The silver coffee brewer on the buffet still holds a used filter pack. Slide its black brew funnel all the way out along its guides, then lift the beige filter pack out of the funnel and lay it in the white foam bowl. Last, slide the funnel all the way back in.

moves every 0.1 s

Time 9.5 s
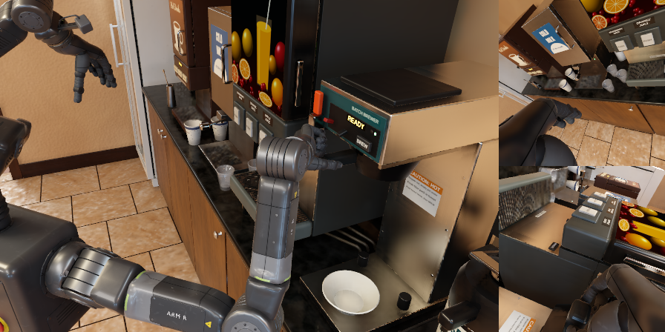C530 R543599434585539536461500592012t515526624i515563625m506544571r490540564l479539557e501647369 L408576477500600500463500407096t515512623i521394624m504394625r487393622l472396602e331569464

Ri506470486m500500497r500500497l501500497
R496499500m500500497r500500497l500500498
R492499499m500500497r500500497l500500498
R485499495m500500497r500501497l500500498
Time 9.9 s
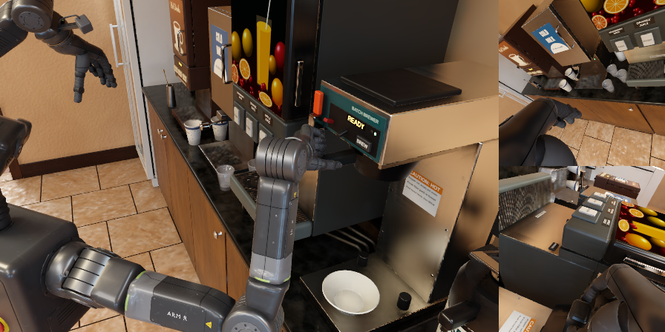C530 R542599434585539536461500592012t514526624i515563625m506544568r490540560l479540555e501647370 L408576477500600500463500407096t515512623i521394624m504394625r487393622l472396602e331569464

R476498491
R463498486m500500497r500501497l500501498
R454498482
R448498479
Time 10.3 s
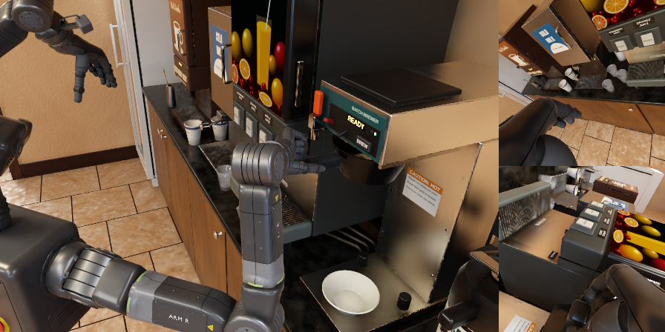C530 R531599429585539536461500592012t515526624i515563625m506544565r490541557l478541552e501650371 L408576477500600500463500407096t515512623i521394624m504394625r487393622l472396602e331569464

R446498478t504532488m500501498r500501499l500501499
R444499477
R445499477
R449499479i506471487r499501499
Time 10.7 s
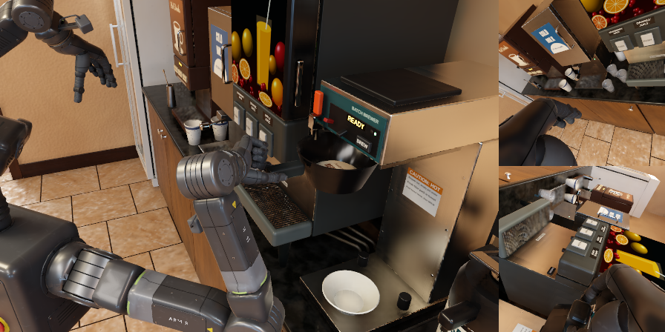C530 R510599420585539536461500592012t515526624i515563625m506545563r490542556l478541551e501648370 L408576477500600500463500407096t515512623i521394624m504394625r487393622l472396602e331569464

R456499483
R465499487
R475499491
R483499495
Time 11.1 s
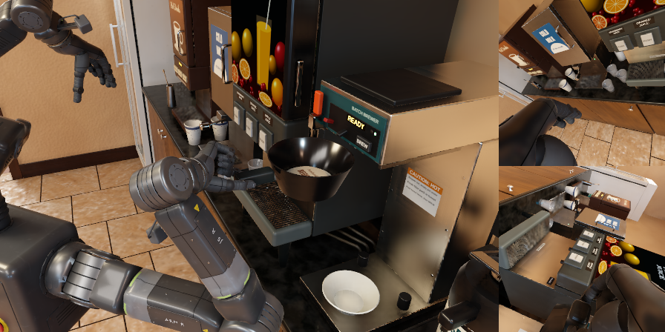C530 R496599414585539536461500592012t515526624i515563625m506545563r490542556l478542551e500643367 L408576477500600500463500407096t515512623i521394624m504394625r487393622l472396602e331569464

R489499498
hold
R496498501
hold
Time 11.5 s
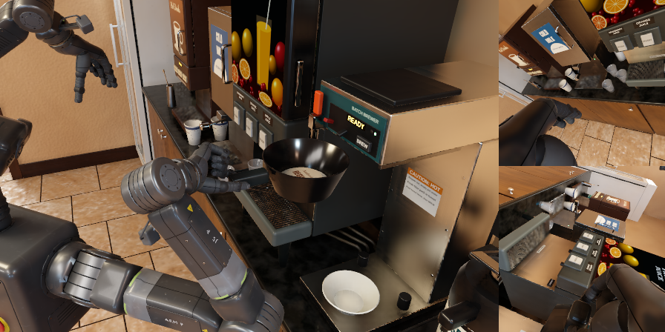C530 R494599413585539536461500592012t514526624i515563625m506545563r490542556l478542551e500642366 L409576477500600500463500407096t515512623i521394624m504394625r487393622l472396602e331569464

hold
R497498501t503523493i504478492
R499496502t501507498i501494498
R501485504499501502500t500499500i500501500
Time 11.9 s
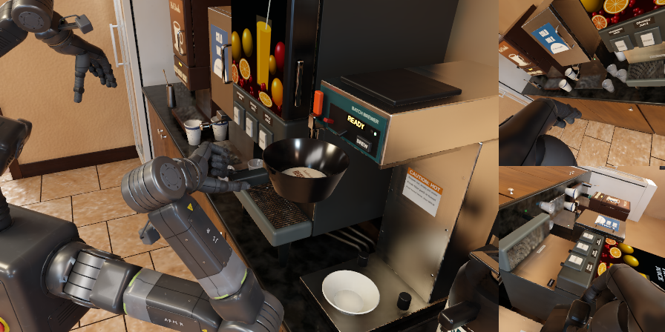C530 R494599413585540536461500592014t516525624i515563625m506545563r490542556l478542551e500642365 L408576477500600500463500407096t515512623i521394624m504394625r487393622l472396602e331569464

R504473505498503506500i500501500
R509465507497507511500t498499500i500502500
R513467509496510514500t499498500i500502500e484455483
R516475511496512516500t500494500i500508500m500499505r500500503l500499502
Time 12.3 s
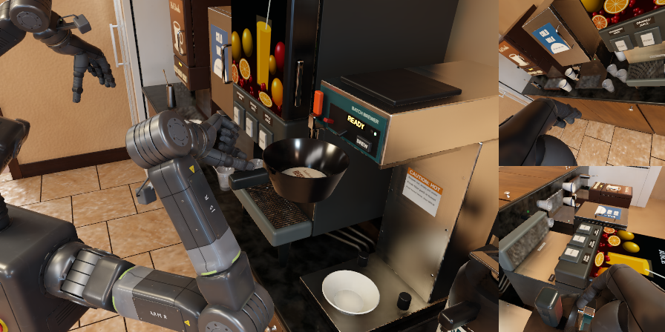C530 R498587415580554525471499596017t515523624i515566625m506545563r490542556l478542551e494628358 L408576477500600500463500407096t515512623i521394624m504394625r487393622l472396602e331568464

R517484512496513516500t500490500i499513500m500499506r500499504l501498505
R517490511497513516500t500486500i499518500m500500506r500498507l500499504
R517491511497513516500t500484500i500519500m500500506r500500504
R516492511497513516500t500482500i500519500m500500506r500500504l501499503e487473499
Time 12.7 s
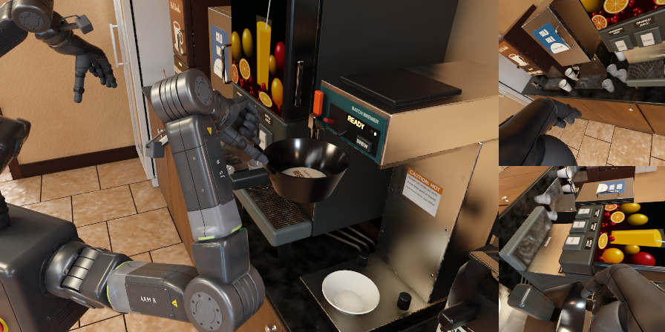C530 R505584418569572510488498599043t515507624i515586625m506544571r490541562l478540556e490616357 L408576477500600500463500407096t515512623i521394624m504394625r487393622l472396602e332568464

R515492511497514515500t501485500i501516500r500500502e483472496
R516494510499514515500t500483498i500513499r500500502l501499503e483474497
R516496509500514516500i500510498r500500502e488479501
R517500509502513516500t500493499
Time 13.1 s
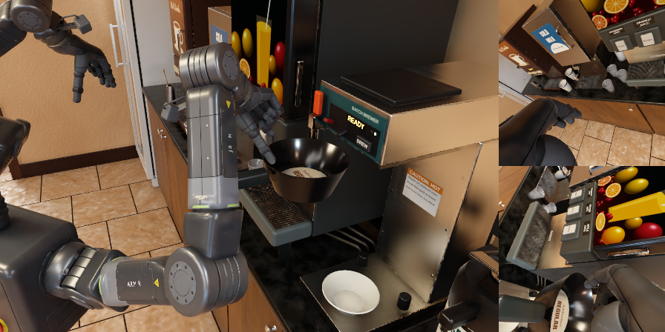C530 R510583420552585497507499600069t515489623i515603624m506544574r490541565l479539559e484605357 L408576477500600500463500407096t515512623i521394624m504394625r487393622l472396602e332569464

R517502509503513515500r500499501l500500501
R517505509503514515500r500499501
R516504509503514515500
R515504509503514515500
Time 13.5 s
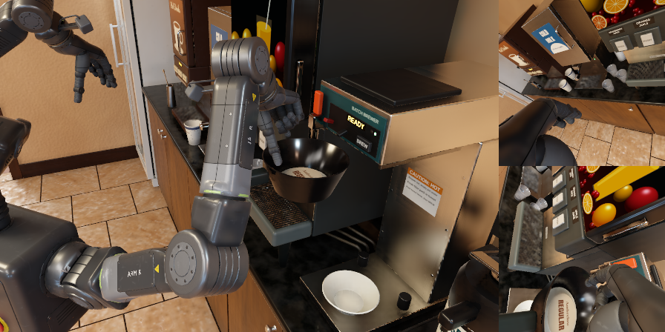C530 R516585423535594494523498597072t515488623i515605624m506544574r490540566l478539559e483601360 L408576477500600500463500407096t515512623i521394624m504394625r487393622l472396602e332568464

R515504508503513515500
R513503507502512513500
R510502506502509510500
R506501505501506506500
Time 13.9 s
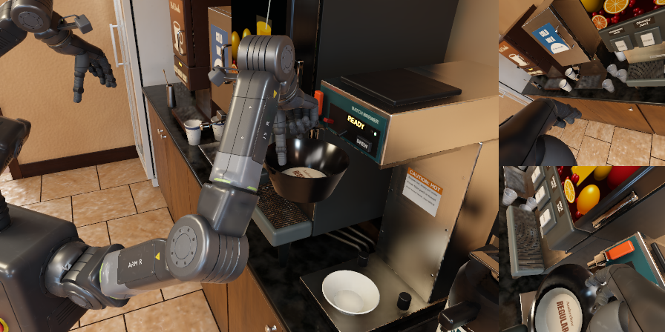C530 R521587425516598493539500592071t515488623i515605624m506544574r490540566l478539560e483598364 L408576477500600500463500407096t515512623i521394624m504394625r487393622l472396602e331568464

hold
hold
hold
hold
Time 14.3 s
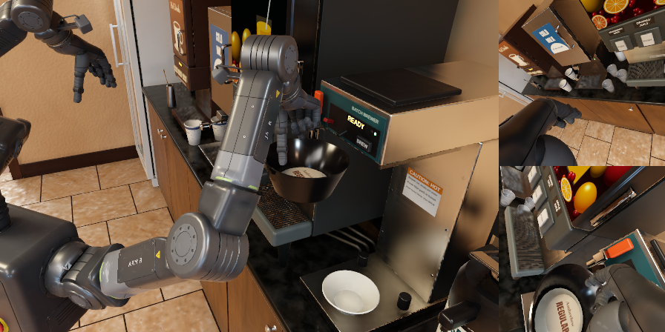C530 R521587425514599493541500591071t515488623i515605624m506544574r490540566l478539560e483598364 L408576477500600500463500407096t515512623i521394624m504394625r487393622l472396602e331568464

hold
R498499503
hold
hold
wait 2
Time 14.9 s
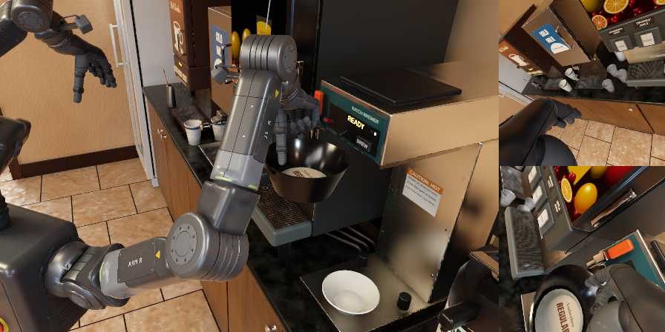C530 R521587425514599493541500591071t515488623i515605624m506544574r490540566l478539560e483598364 L408576477500600500463500407096t515512623i521394624m504394625r487393622l472396602e331568464

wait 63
R507509503501498502500
R515519505502497505500
R518529506503498507500
R515531506503499507500
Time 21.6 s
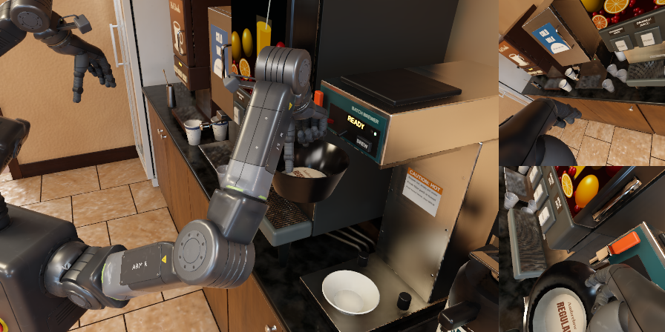C530 R525593426509600496539500592071t515488623i515605624m506544574r490540566l478539560e487603364 L408576477500600500463500407096t515512623i521394624m504394625r487393622l472396602e331568464

R509528505
R505524504
R501517503500500500500
R499512502500501500500
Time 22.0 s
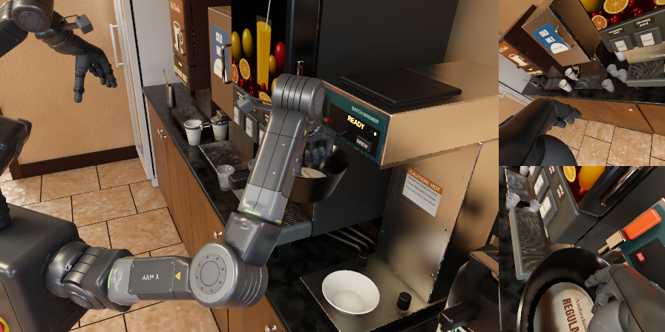C530 R528603428505600498538500592068t514490624i515603624m506544574r490540566l478539560e491611363 L408576477500600500463500407096t515512623i521394624m504394625r487393622l472396602e331568464

R499509502500504500500t501497499i501503499
R500509501500508500500t502495499
R501507501500510500500t503493498i501505499
R501505501499510501500t504492498i500506498
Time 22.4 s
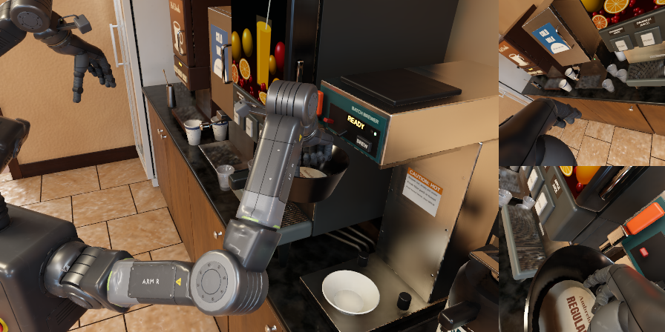C530 R528605428506600499545499589064t511494624i517602625m506544574r490540566l478539560e492614362 L408576477500600500463500407096t515512623i521394624m504394625r487393622l472396602e331568464

R501505502499507501500t506490497i498507497
Rt508489497
Rt511487497i497508497
Rt511487496i496507497
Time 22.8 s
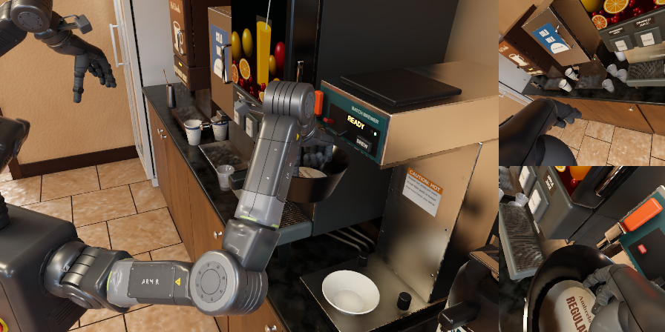C530 R528605428505600498549499587064t510493624i518601625m506544574r490540566l478539560e491614362 L408576477500600500463500407096t515512623i521394624m504394625r487393622l472396602e332568464

Rt512486496i496506498
R500504501t512485495i495505498
Rt512484494i495504498
Rt513484494i495504498
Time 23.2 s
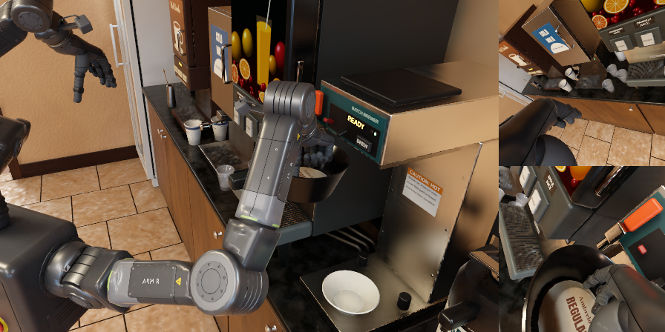C530 R528605428505600498549499587064t512492624i516600625m506544574r490540566l478539560e491614362 L408576477500600500463500407096t515512623i521394624m504394625r487393622l472396602e332568464

Rt513483494i496503499
Rt509484494i497502499
Rt510484494i498502500
Rt514484494i498501500
Rt513485494i498500500
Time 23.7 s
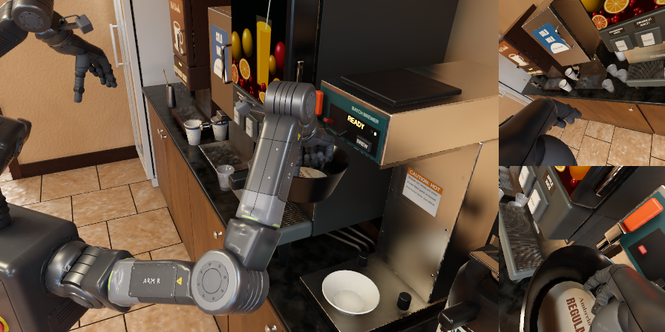C530 R528605428505600498549499587065t514490623i515597625m506544574r490540566l478539560e491614362 L408576478500600500463500407096t515512623i521394624m504394625r487393622l472396602e331568464

Ri499500500
Rt511486494
Ri499500500
Rt508486494i499499500
Rt505487495
